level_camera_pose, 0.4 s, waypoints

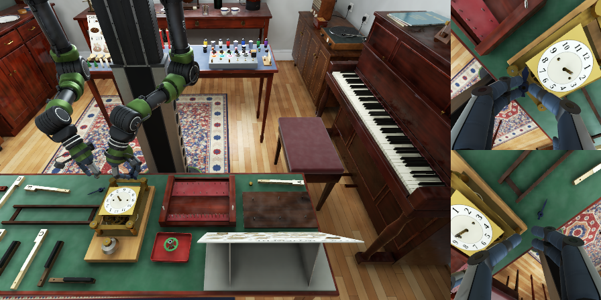R -504 697 573, -2 100 2, -81 -3 59, 15, tips 0 -16 144, 12 17 145, -12 16 145. L -364 697 568, 3 100 3, -66 4 -75, 8, tips 0 12 144, 12 -13 146, -12 -13 146. Base. Camera 1655, -1 71 71, 100 1 0
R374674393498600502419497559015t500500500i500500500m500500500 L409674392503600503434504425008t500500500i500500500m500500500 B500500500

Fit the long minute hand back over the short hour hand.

R367681399497600503430496571022t500495502i500502502m500503502 L402673376503600503443505418000t500495498i500505498m500505499
